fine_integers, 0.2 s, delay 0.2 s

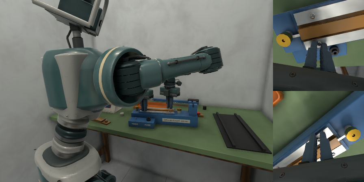R 490 -131 91, 0 1 -100, -3 -100 -1, 8. L 373 -25 91, 0 0 -100, -3 -100 0, 8. Base. Camera -244 -515 391, 73 64 -23, 65 -76 -6
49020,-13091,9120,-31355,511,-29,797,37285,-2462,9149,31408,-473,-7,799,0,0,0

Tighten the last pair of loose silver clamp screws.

48907,-13429,9118,-30590,6907,-50,509,37327,-2210,9149,30627,-6930,5,515,-1,2,1
